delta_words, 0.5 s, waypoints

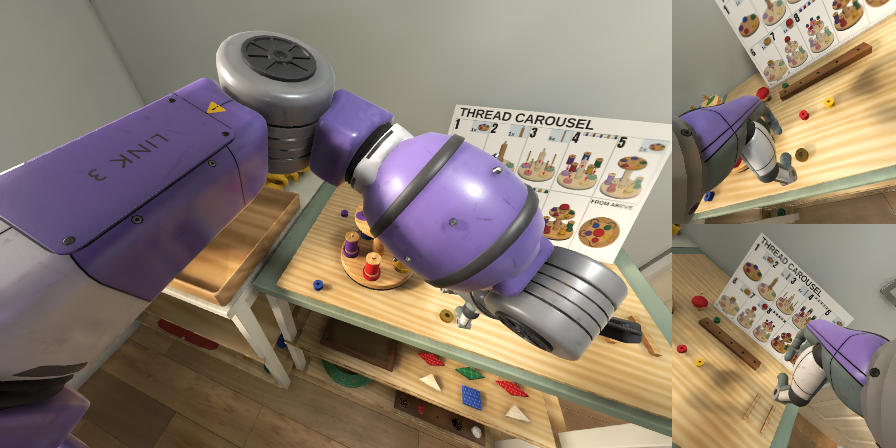R 466 204 198, 0 100 0, 17 0 99, 12, tips 17 28 106, 18 66 108, 6 43 74, -10 40 66. L 208 369 195, 0 100 0, -16 0 -99, 20, tips 16 -22 106, 17 -72 107, 6 -43 75, -10 -40 66. Base. Head 20 43. Camera 435, 0 68 73, 100 0 0

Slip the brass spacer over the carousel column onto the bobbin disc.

R right 0 open 1t500500500i499500500m500500500r500500500 L right 2 down 62 near 1 cw 10 open 1t500500500i500500500m501500500r500500499 B500500500
